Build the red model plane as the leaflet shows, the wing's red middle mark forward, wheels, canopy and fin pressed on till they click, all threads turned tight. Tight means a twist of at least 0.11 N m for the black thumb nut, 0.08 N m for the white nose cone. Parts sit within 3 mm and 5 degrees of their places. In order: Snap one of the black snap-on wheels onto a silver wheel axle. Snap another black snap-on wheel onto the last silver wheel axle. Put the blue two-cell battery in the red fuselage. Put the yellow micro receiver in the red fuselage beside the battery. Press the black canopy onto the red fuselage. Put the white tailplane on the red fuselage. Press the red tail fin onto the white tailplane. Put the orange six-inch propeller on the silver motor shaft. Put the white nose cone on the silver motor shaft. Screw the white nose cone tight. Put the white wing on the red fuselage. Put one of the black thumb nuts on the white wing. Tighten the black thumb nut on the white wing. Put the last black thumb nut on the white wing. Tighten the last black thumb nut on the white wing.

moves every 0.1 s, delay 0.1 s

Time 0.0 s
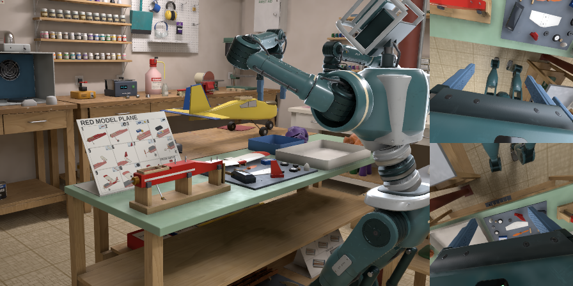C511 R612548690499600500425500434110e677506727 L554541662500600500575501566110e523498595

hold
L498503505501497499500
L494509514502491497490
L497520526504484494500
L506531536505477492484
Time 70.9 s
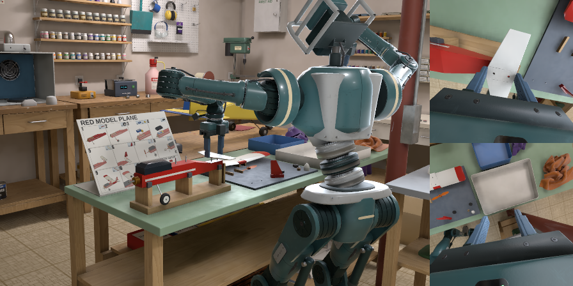C511 R641515772492593535575483564056e691510713 L503596669500600499570501571059e468523605

hold
L500501501
L498503501
L498504501
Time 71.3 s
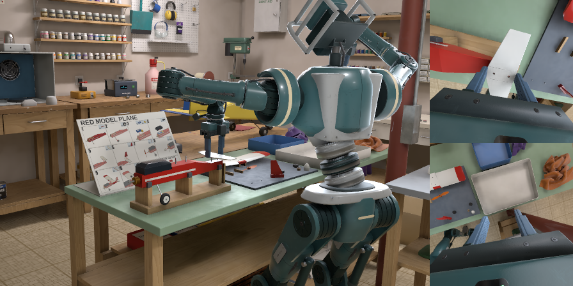C511 R641515772492593535575483564056e691510713 L503596669500600500569500572059e468523605

L499504501
L500504500
L500503500
hold
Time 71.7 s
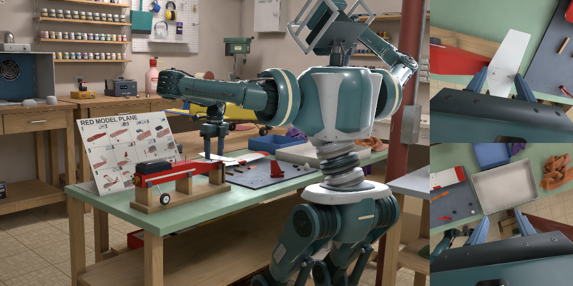C511 R641515772492593535575483564056e691510713 L503597669500600500569500572059e468524605

hold
hold
L500504500
L500508500500500500510
L500506500500500500505
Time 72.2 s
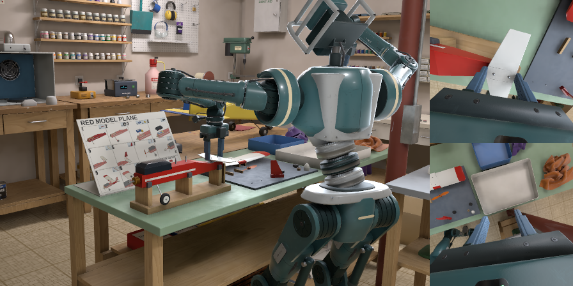C511 R641515772492593535575483564056e691510713 L503599669500600500569500572059e468524605

hold
hold
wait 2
L501488500
L505478503500499500494e501488501
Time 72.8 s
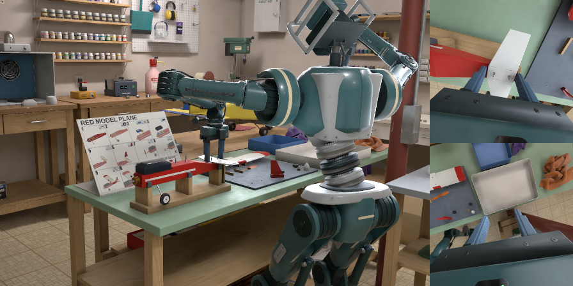C511 R641515772492593535575483564056e691510713 L503600669500600500569500572064e468525605

L521480512500495500500
L538487523500491500489
L546496529500485500500
L549502530500480500489
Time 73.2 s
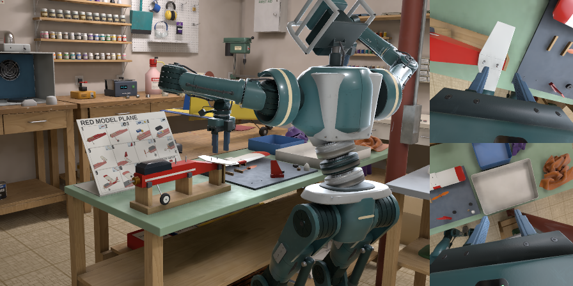C511 R641515771492593535575482564056e691510713 L512592674500600500564500577049e469519615

L550506529500478499500e523494559
L549509529500476499488e527497556
L549511530501475500500e531501553
L550512530501475500495e534506550
